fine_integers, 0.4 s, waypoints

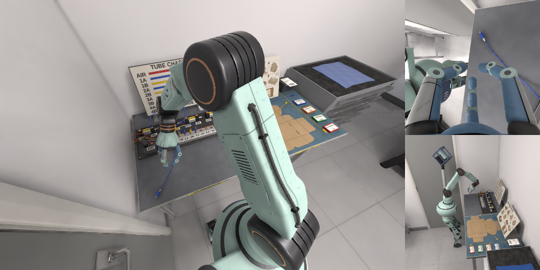R 335 239 154, -53 26 -81, 72 -35 -59, 26, tips 0 -21 147, 18 11 146, -18 11 147. Base. Head -20 53. Camera 38 184 709, 56 -21 -80, -34 -94 0
33453,23865,15387,-21769,-13636,4499,2647,0,-2120,14686,1818,1091,14620,-1848,1061,14655,0,0,0,-3503,9262

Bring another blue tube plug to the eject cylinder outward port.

28638,29362,5507,-21741,-8449,3802,2678,0,-2210,14661,1867,1133,14596,-1913,1138,14627,3,3,1,-3497,9262
